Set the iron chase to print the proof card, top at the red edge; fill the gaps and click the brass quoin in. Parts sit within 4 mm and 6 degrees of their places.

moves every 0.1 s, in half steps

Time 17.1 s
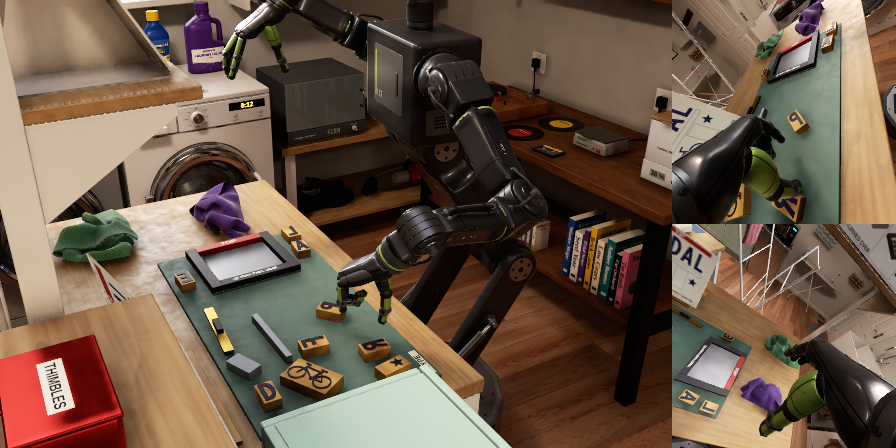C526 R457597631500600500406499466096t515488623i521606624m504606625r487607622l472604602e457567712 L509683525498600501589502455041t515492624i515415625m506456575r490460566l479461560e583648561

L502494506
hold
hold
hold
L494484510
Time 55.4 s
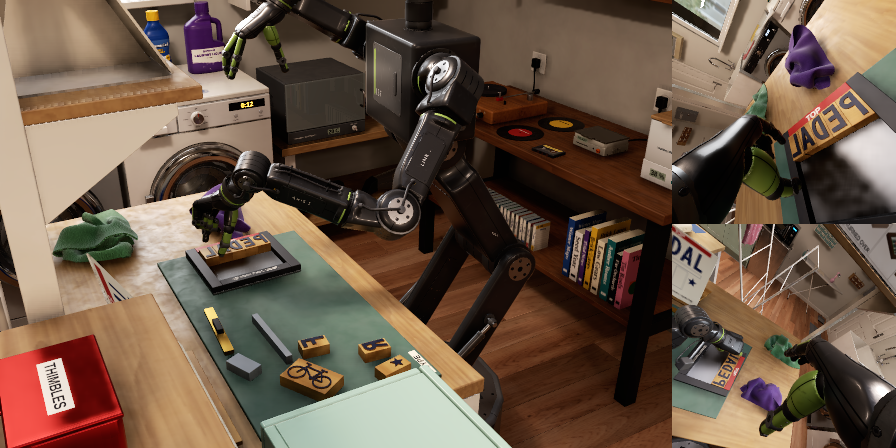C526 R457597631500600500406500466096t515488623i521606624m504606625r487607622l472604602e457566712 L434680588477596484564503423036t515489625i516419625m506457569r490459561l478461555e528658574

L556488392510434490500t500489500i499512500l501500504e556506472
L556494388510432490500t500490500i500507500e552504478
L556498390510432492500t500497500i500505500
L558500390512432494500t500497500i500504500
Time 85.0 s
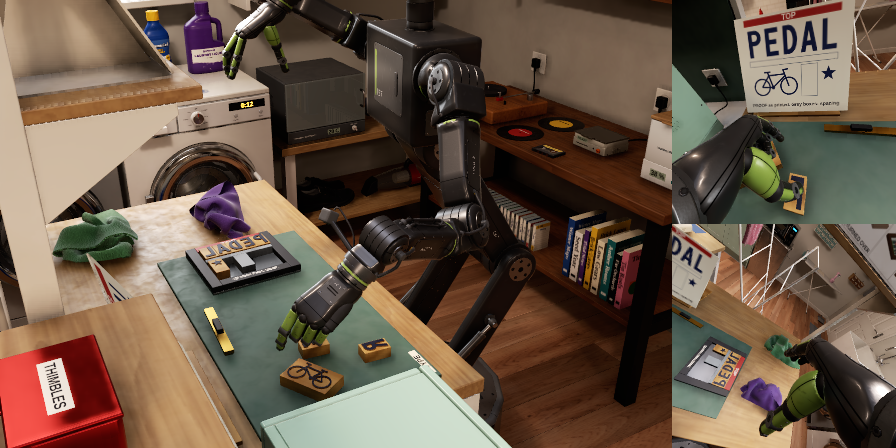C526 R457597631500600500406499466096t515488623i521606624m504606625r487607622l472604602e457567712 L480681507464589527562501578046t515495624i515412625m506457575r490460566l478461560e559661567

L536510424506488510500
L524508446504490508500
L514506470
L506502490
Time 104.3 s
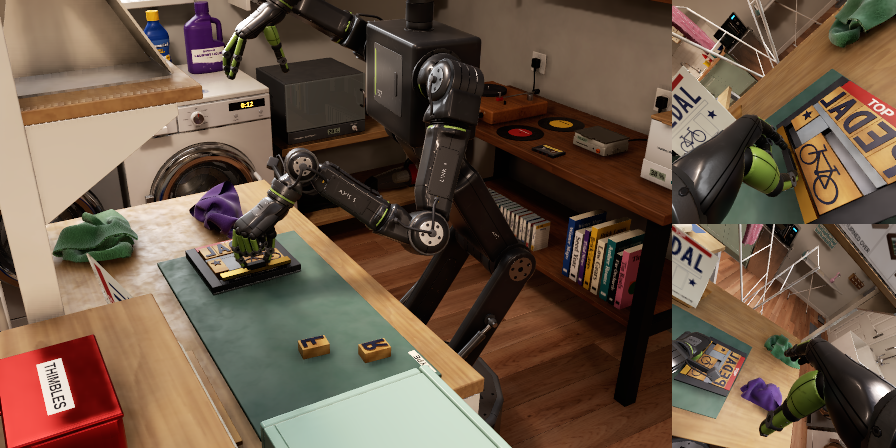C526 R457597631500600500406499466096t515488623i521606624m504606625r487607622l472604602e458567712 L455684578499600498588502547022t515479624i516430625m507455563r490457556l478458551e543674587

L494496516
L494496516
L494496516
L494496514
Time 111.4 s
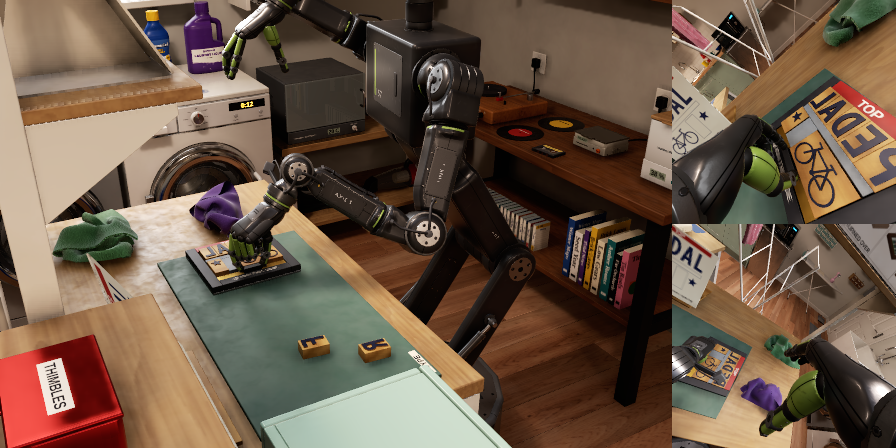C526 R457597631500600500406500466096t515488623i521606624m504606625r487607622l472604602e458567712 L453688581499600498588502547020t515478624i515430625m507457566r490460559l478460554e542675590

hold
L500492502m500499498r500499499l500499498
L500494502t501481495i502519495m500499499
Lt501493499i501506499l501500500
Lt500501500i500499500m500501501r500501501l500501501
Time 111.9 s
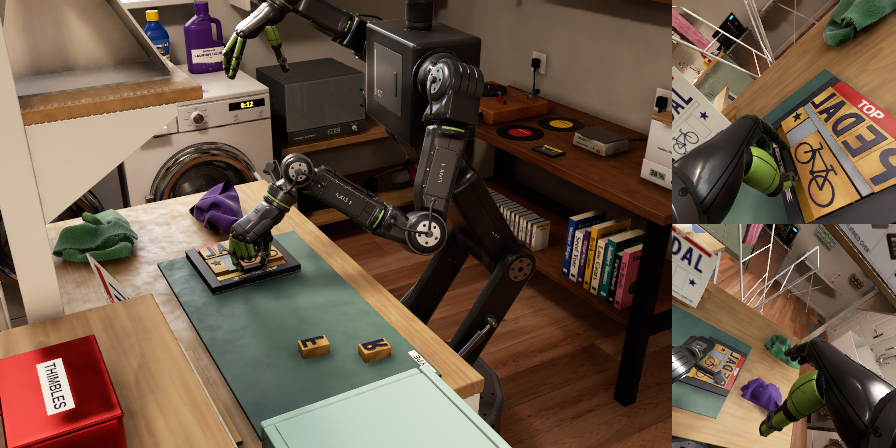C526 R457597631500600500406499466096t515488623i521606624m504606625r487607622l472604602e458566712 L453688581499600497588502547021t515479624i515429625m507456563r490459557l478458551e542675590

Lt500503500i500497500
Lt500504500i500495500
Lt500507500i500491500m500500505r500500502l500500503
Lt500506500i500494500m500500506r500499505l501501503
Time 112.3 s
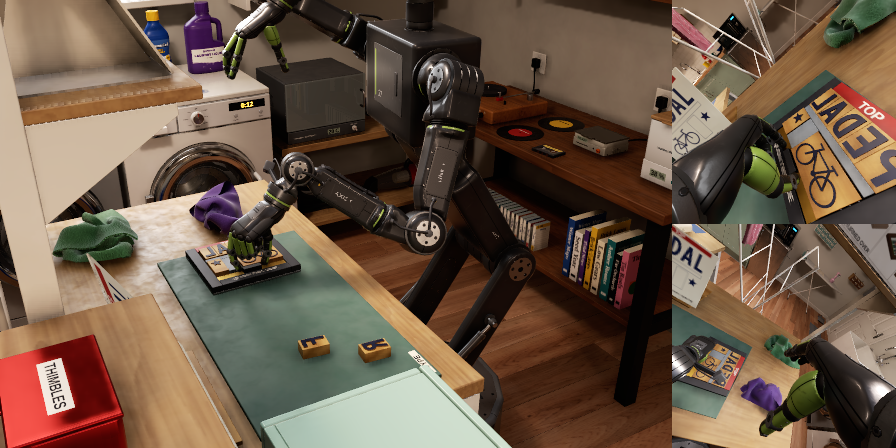C526 R457597631500600500406499466096t515488623i521606624m504606625r487607622l472604602e458567712 L452687581499600497588503547029t515484624i515424625m507457565r490460558l478459553e542675589

Lt500503500i500496500m500500506
Lm500500505r500500503l500500502
Lr500500502l500500502
L502494504m500499503r500500502
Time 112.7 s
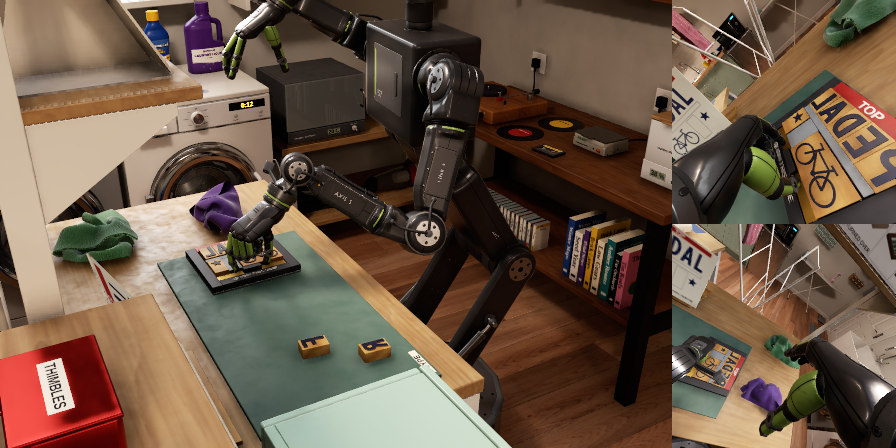C526 R457597631500600500406499466096t515488623i521606624m504606625r487607622l472604602e458567712 L452688581499600497588502547034t515487624i515420625m507457573r490459563l478460556e542675589

L502476504r500500502l500500502
L500454502r500500502
L494426498
L488404492t500506500i500494500l501500501
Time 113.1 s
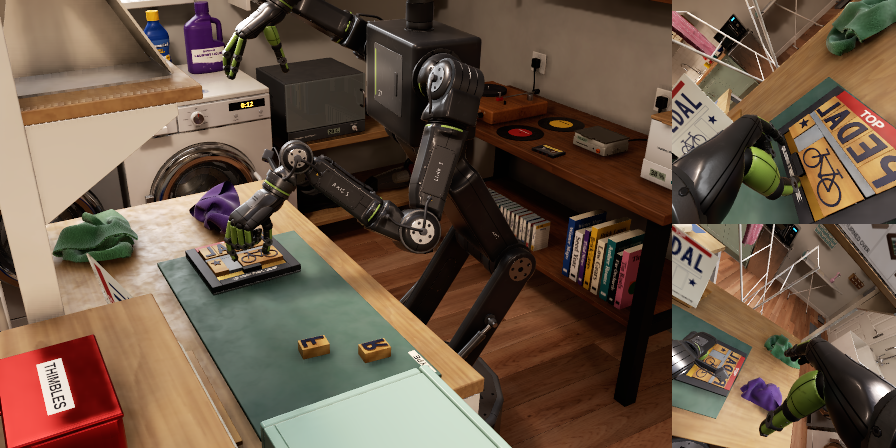C526 R457597631500600500406499466096t515488623i521606624m504606625r487607622l472604602e458567712 L452678581499600497588502547034t515487624i515420625m507456574r490459565l478460558e537672588

L478394480t500508500i500491500
L478396466
L514418456t500504500l500501501
L558446452r500501500
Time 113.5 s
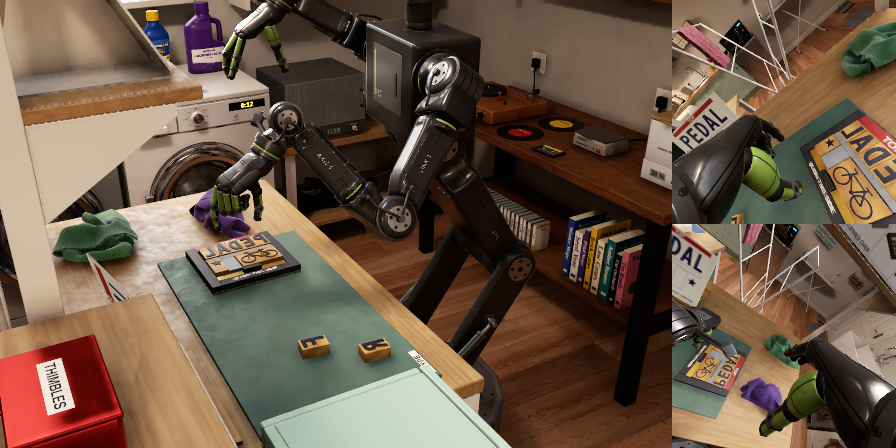C526 R457597631500600500406500466096t515488623i521606624m504606625r487607622l472604602e458566712 L450658574499600497588502547046t515495624i515411625m507456574r490459566l479460559e526662581

L586478468500502500500
L594500486
L574510498
L546512502
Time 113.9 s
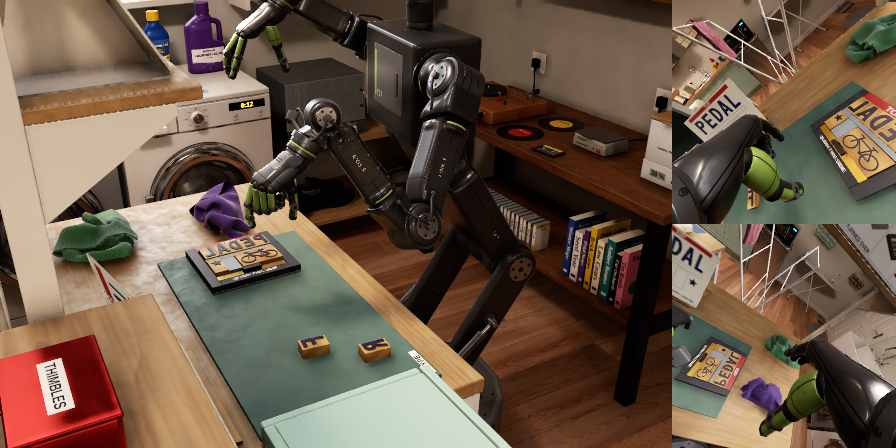C526 R458597631499600500406499466096t515488623i521606624m504606625r487607622l472604602e458566712 L468656569498600497588503547047t515496624i515411625m507456574r490460566l478461560e538666577

L520508502
L506502502
hold
hold
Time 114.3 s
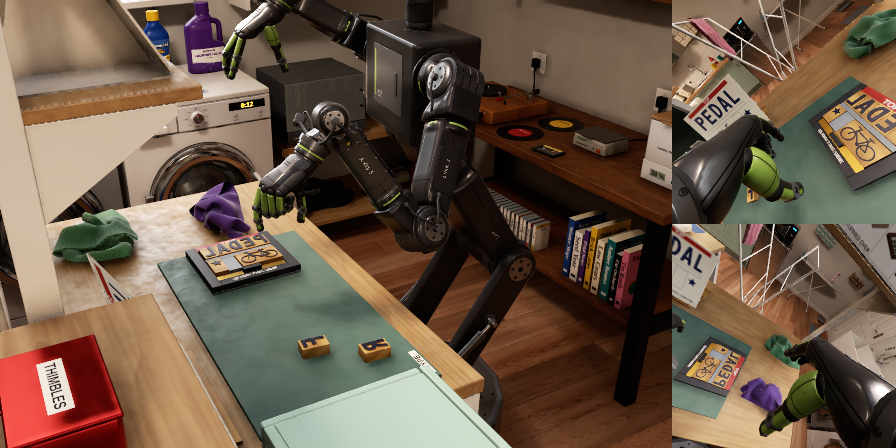C526 R457597631500600500406500466096t515488623i521606624m504606625r487607622l472604602e457567712 L470657569499600498588502547047t515496624i515411625m507456574r490460566l478461560e541667577

hold
hold
hold
hold
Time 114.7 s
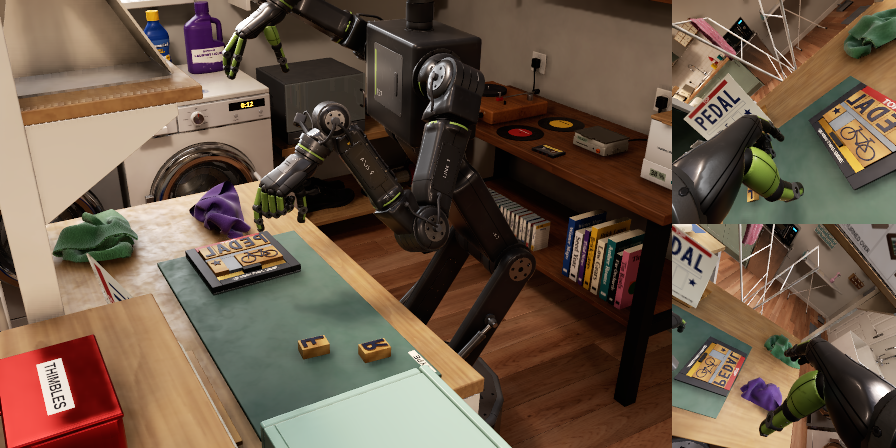C526 R457597631500600500406499466096t515488623i521606624m504606625r487607622l472604602e458567712 L470657569499600498588502547047t515496624i515411625m507456574r490460566l478461560e541667577

hold
hold
hold
hold
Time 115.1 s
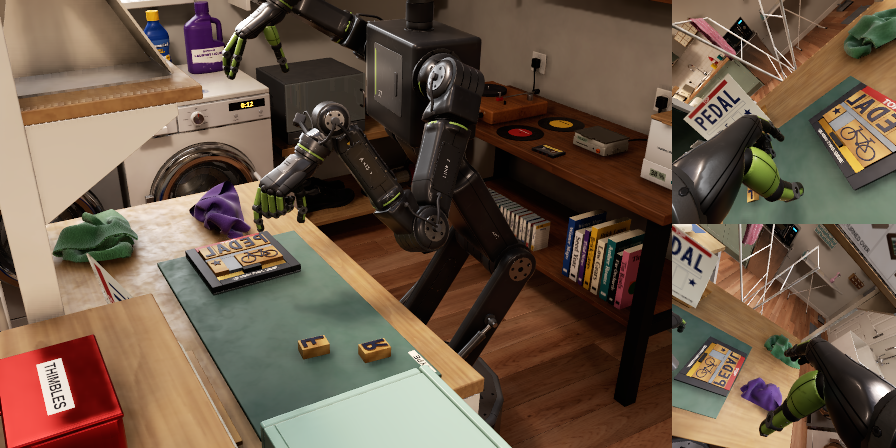C526 R457597631500600500406499466096t515488623i521606624m504606625r487607622l472604602e457567712 L470657569499600498588502547047t515496624i515411625m507456574r490460566l478461560e541667577

hold
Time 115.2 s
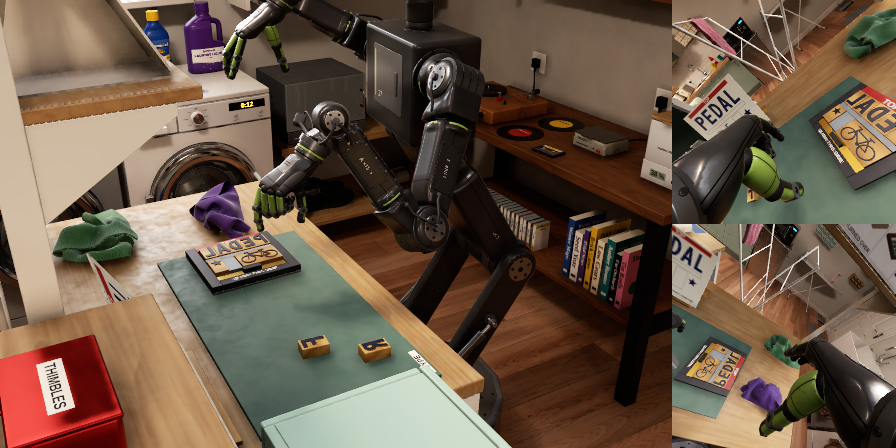C526 R457597631500600500406499466096t515488623i521606624m504606625r487607622l472604602e457567712 L470657569499600498588502547047t515496624i515411625m507456574r490460566l478461560e541667577

hold
hold
hold
hold
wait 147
done
